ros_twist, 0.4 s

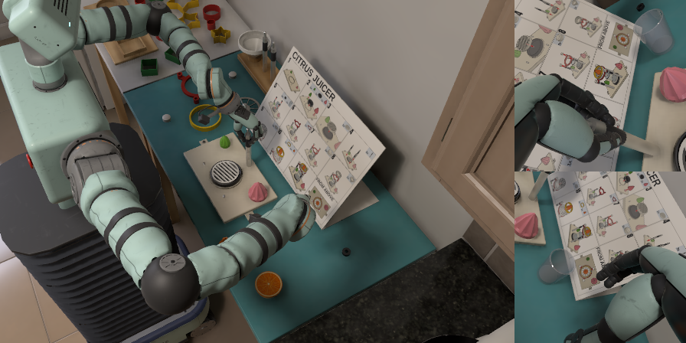R 392 -397 992, 0 1 -100, 76 65 0, 65, tips 12 0 104, 17 78 106, 4 78 105. L 433 -83 933, -1 1 -100, -73 68 1, 7, tips 14 -29 104, 19 -49 105, 3 -49 105. Base. Camera 33 -878 1999, 28 52 -81, 88 -48 -1

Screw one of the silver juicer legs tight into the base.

right_twist: {linear: {x: 0.000, y: -0.001, z: -0.001}, angular: {x: 0.00, y: 0.00, z: 0.00}}
right_gripper: {position: 0.065}
right_thumb: {thumb_x: 0.000, thumb_y: 0.000, thumb_z: 0.000}
right_index: {index_x: 0.000, index_y: 0.000, index_z: 0.000}
right_middle: {middle_x: 0.000, middle_y: 0.000, middle_z: 0.000}
left_twist: {linear: {x: 0.001, y: 0.003, z: 0.000}, angular: {x: 0.00, y: -0.01, z: -2.01}}
left_gripper: {position: 0.000}
left_thumb: {thumb_x: -0.003, thumb_y: 0.013, thumb_z: 0.005}
left_index: {index_x: 0.000, index_y: -0.006, index_z: 0.002}
left_middle: {middle_x: -0.001, middle_y: -0.004, middle_z: 0.003}
cmd_vel: {linear: {x: 0.000, y: 0.000}, angular: {z: 0.000}}
